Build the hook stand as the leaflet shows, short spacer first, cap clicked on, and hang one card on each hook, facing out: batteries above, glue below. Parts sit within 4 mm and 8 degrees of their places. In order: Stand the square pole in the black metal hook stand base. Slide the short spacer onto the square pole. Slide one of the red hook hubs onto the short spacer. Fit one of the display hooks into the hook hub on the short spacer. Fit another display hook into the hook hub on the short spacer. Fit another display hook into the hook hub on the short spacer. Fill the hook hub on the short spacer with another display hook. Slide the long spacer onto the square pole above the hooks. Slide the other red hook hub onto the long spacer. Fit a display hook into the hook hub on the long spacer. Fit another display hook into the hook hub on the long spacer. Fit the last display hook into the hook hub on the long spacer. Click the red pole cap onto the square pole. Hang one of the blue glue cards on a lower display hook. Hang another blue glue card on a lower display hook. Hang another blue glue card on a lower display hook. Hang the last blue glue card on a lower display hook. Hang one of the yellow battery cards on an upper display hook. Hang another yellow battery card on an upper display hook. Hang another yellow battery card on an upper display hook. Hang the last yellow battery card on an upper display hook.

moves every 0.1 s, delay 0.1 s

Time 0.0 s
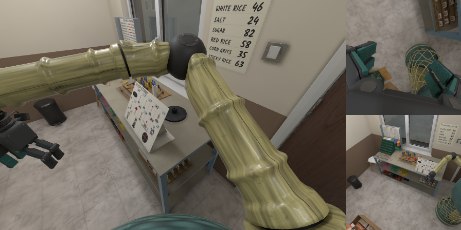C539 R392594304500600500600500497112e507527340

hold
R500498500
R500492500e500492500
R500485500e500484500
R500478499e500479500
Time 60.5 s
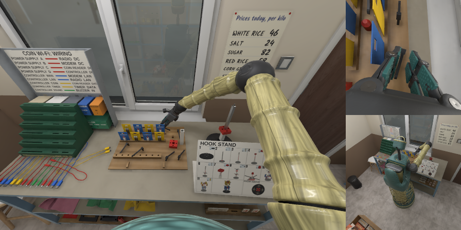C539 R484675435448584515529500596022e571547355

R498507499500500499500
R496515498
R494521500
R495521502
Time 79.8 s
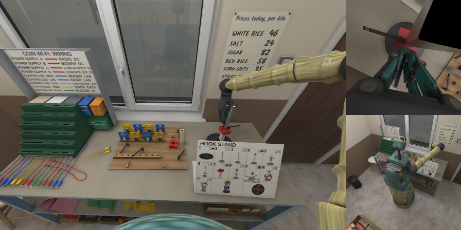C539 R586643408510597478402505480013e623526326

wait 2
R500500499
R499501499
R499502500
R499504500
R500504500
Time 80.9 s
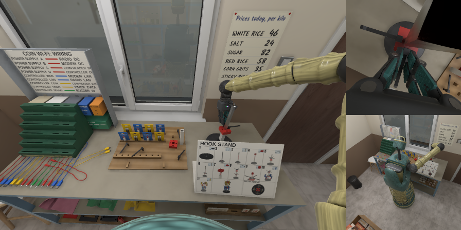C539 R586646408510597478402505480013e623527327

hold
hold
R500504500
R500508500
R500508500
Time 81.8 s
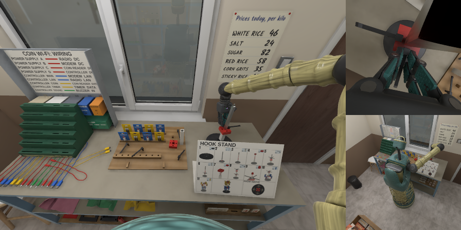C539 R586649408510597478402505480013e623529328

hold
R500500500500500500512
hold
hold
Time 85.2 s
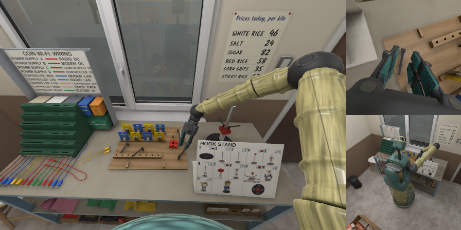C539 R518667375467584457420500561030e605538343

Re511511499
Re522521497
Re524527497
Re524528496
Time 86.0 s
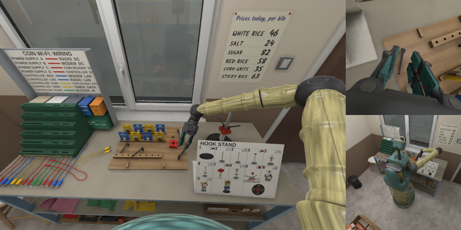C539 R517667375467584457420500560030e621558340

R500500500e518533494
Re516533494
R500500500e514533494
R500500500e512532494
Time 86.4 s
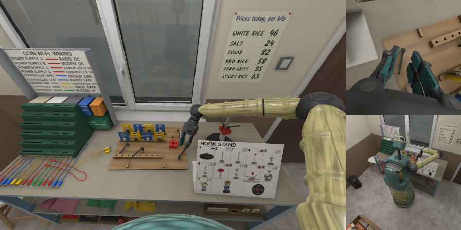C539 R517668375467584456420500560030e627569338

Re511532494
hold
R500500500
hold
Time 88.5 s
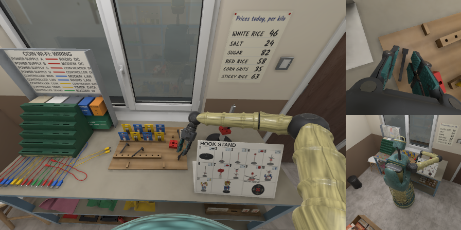C539 R515681371468584456421502561030e629592336

R497514497
R498510497
R498505498
hold
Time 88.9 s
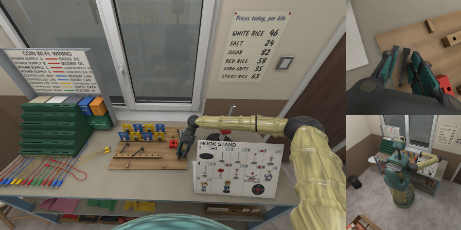C539 R514686370468584456421501561030e628595336

R499501499
R500501500500500500470
hold
hold
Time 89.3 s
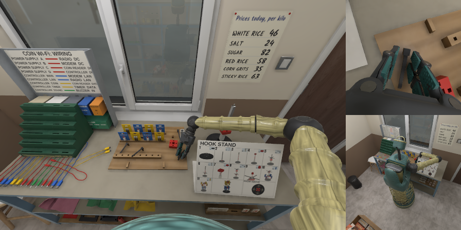C539 R514687370468584456421501561024e628595336

hold
hold
hold
R499491499
R499481499
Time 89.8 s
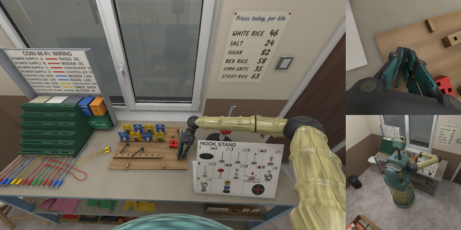C539 R514687370468584456420501561013e628595336

R500471500e505487498
R501467500500501500500e506486497
R502468502500505500500e510484494
R505472503500511499500e515484490
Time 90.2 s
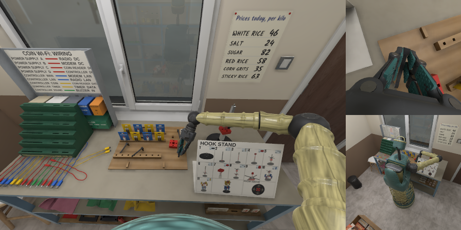C539 R514676370467584456421501561013e630589335

R508479505501519499500e520487485
R511486508501525499500e525490480
R513488510501530499500e526487478
R514488510501532498500e527485476
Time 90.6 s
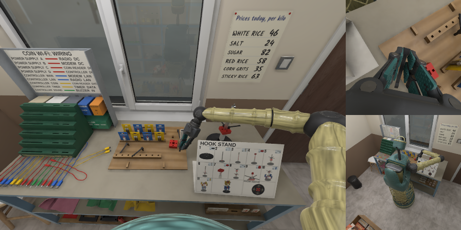C539 R517666372459585468440501580013e639583329

R515487510501532497500e524484477
R515487510501532497500e519480480
R515488510500532497500e516482482
R515487510500532498500
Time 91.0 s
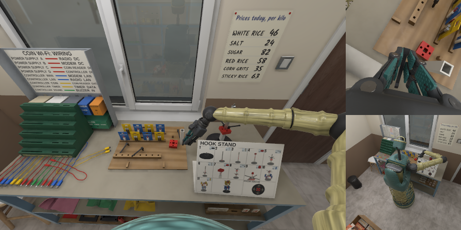C539 R524661377452587492485501599013e648575319

R515488510500533498500
R515487510499533497500e508480489
R515487510498533497500e505484492
R515488510498534497500e502486495
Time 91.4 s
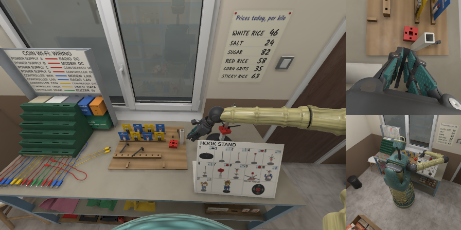C539 R531655382457589515534501594013e653567313

R516488510498534497500e499487498
R516487510498533497500e498488500
R516487510497534497500e496491503
R517488510497535498500
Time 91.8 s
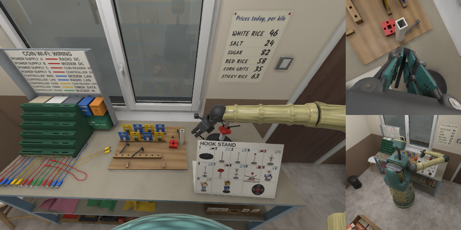C539 R538650386472591531576501566013e654562311

R516487510497534498500
R516487510496534498500
R516487510496535499500e490491509
R517487510496535499500e490492509
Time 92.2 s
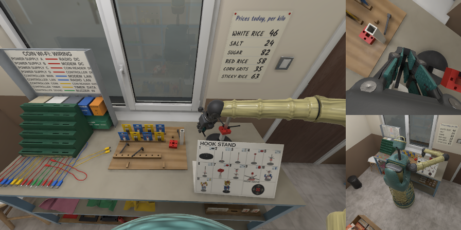C539 R546645391492593536598501519013e651557314

R517487509496535499500e489492510
R516487509496535500500e490492509
R516488509496535500500e488492510
R516487510496535501500e489492509
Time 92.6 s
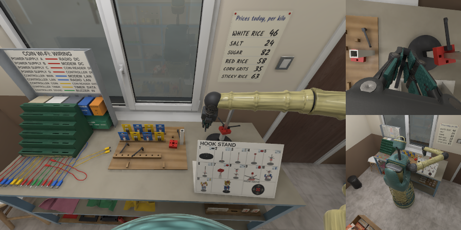C539 R553639395510594531594501467013e647554317

R516486510497535501500e491493507
R517487509497535501500e493496506
R516487509497535502500
R515488509498533502500
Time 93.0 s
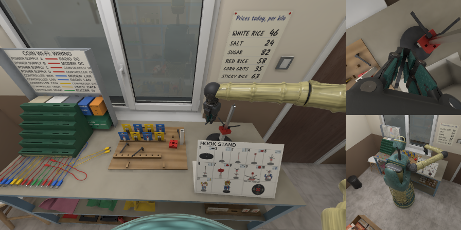C539 R561633399522596518564500423013e644551320

R515491507498528502500e497498502
R517496505499524502500e502503499
R520506503499516501500e506506496
R521513501500508500500e510509493
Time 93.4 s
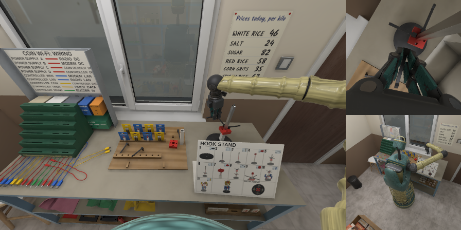C539 R568629402524597505525499403013e643550320

R517513499e509507493
R510508499
R503503499500500500500
hold
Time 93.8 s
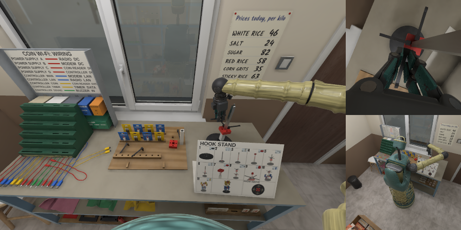C539 R575634402524597504518499402013e646553318

hold
hold
R501505494
R502511489
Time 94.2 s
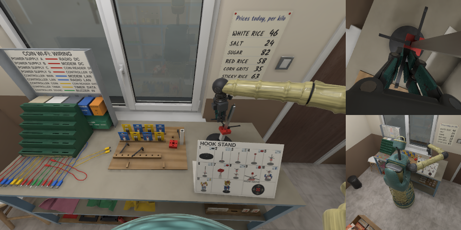C539 R576635402524597503518499402013e646553318

R502515485500500499500
R502517485499500499500
R501515490
R500510495e502508500
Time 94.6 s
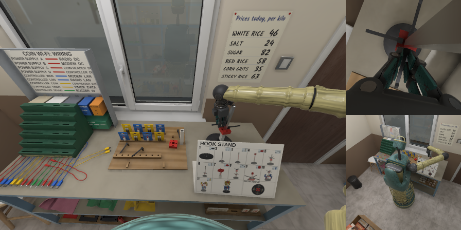C539 R577642396525597503518498402013e649555316

R500505498
hold
hold
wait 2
R499500501500501499500
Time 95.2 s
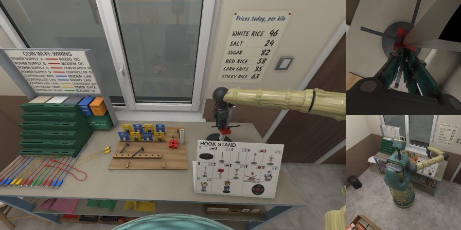C539 R577644395525597503518498402013e649557315

R499500501499501498500
R499501500
R499503500
R499504499
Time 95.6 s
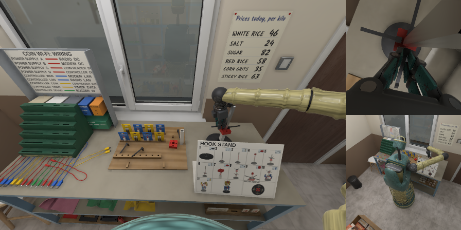C539 R577644395526596502517497401013e648557317

R499504500
R499504500
R500503500
hold
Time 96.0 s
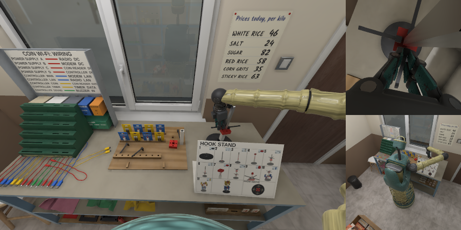C539 R577646395526596501517497401013e648557317

hold
hold
R499504500
R499508499
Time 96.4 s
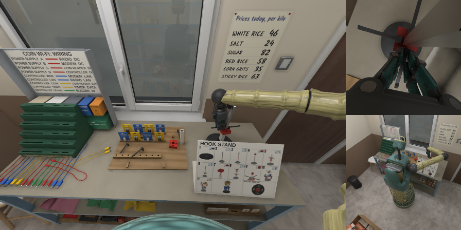C539 R577647395526596502517497401013e648557317

R500509499
R500506500
R499503500
hold
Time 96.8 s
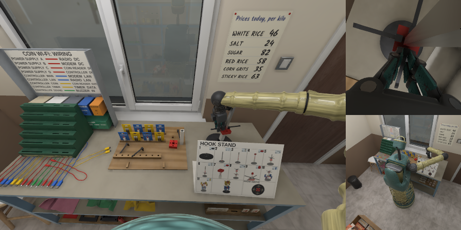C539 R577650395526596502517497401013e648558318

hold
hold
R500499500500500500512
hold
hold
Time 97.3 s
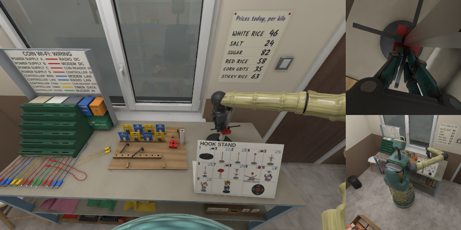C539 R577650395526596502517497401021e648558318

R499500499
hold
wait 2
R496492500
R492483499e499495500
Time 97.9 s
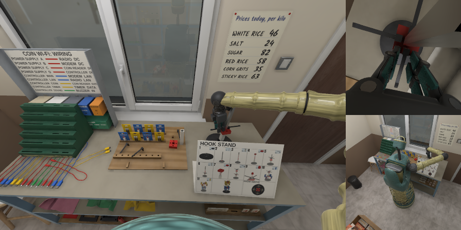C539 R577650395526596502517497401025e648558318

R487476498e497493501
R481473497500500500492e493489504
R468473496500499500500e487487510
R456477493500497501500e480487516
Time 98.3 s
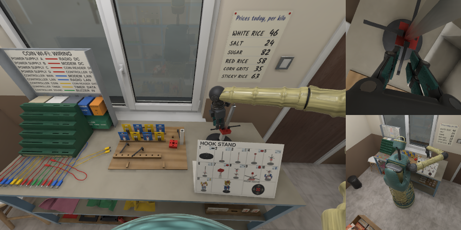C539 R571640394526597502517497401025e646555319

R445493491499494501500e474491522
R439506489499492502500e468497527
R438514489500492503500e466503528
R437515489500491503500e463506529
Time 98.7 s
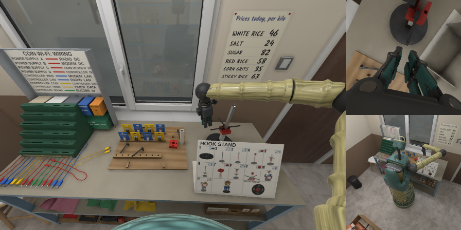C539 R549636391524597503525497403017e635551328

R437514489499491503500e462507528
R436514488499491503500e460507527
R437515488500491503500e457509526
R437514489500491503500e457509524
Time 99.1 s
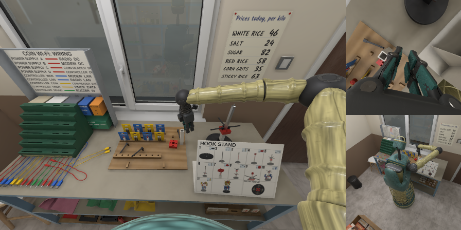C539 R521643386520598506538497407017e617553341

R438515489499491503500e454511523
R438515489499491503500e453512521
R436515489499490503500e453513519
R437513489499490503500e450514517
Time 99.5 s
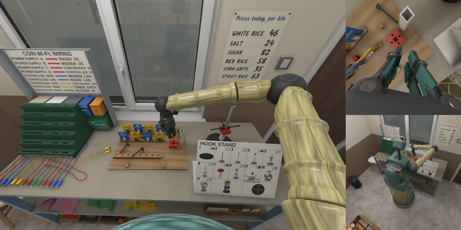C539 R490650381515599507552498414017e591559353

R438514489499491503500e451513514
R438515489500491503500e449515512
R438514489500491503500e450515509
R440514490499492503500e450517507
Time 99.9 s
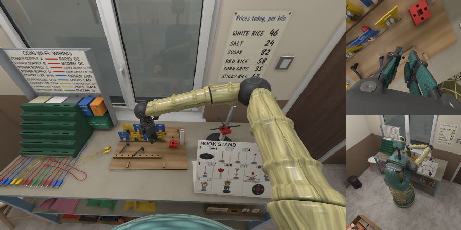C539 R466656377512599507562498422017e574564358

R447516491499492503500e456518505
R457519493500493502500e464516502
R472523496500496502500e475518501
R486525499500498501500e487516500
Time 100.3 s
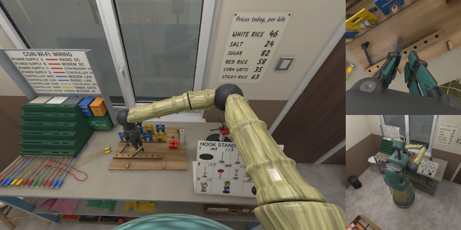C539 R442663373508599507571499430017e553571360

R496519502e495511501
R500514500
R500505501
hold
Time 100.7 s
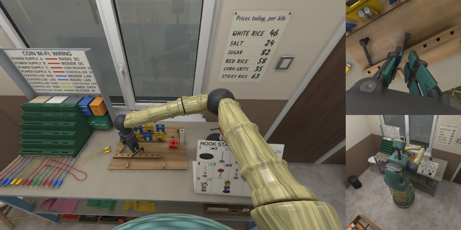C539 R439672373507600507572500431017e549577360

hold
hold
hold
hold
R501505502
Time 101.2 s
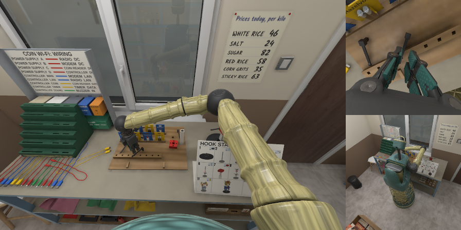C539 R439672373507600507572500431017e549577361

R501510504
R501516504
R501518502
R500518500
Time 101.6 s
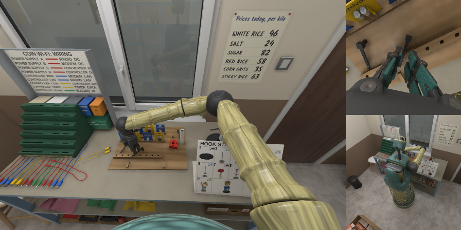C539 R439677374507600507572500431017e548579361

R500514500
R500510501e499511500
R500507501e499508500
Re499503500
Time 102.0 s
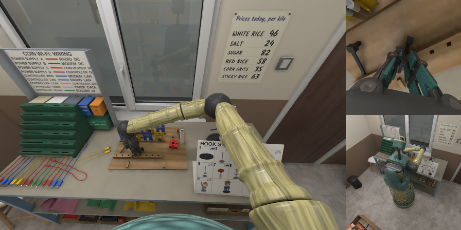C539 R439682374507600507572500431017e548582361

hold
R500502499
R500502499501500499483
hold
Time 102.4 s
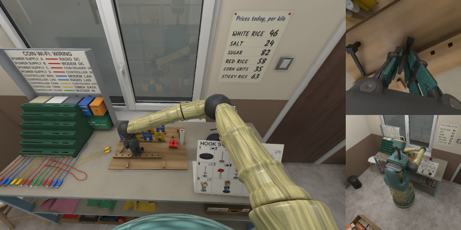C539 R439683375507600507572500431017e548583361

R499502500500500500500
hold
hold
hold
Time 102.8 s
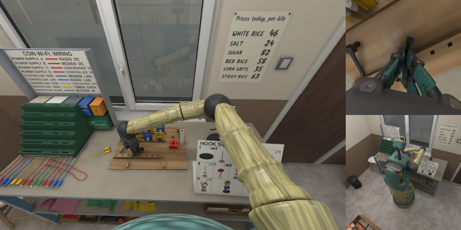C539 R439683374508599507572499431007e547583361

hold
R500493500e504500500
R501483500
R506475499500499500500
